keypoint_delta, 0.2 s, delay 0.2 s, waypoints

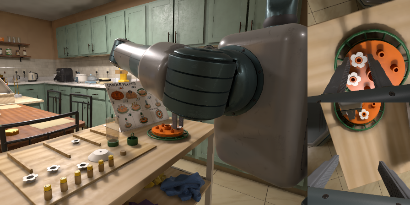R 259 147 1067, -20 97 -11, -47 0 88, 97. L 127 281 936, 0 100 0, -69 0 -72, 43. Base. Camera 1154, 0 17 99, 100 0 0

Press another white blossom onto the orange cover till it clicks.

R500500501500498497500500498 L499490499501501500501500501 B500500500
